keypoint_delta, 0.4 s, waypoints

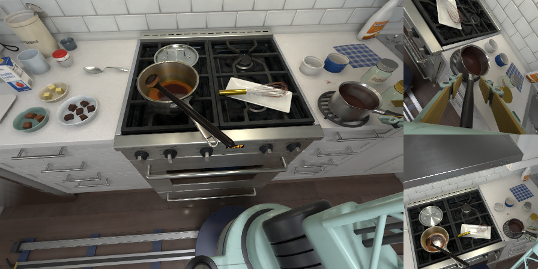R 603 416 349, -17 75 64, 62 -42 66, 56. Camera 524, 0 85 53, 100 0 0

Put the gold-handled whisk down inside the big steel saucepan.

R437440532485495494471492504
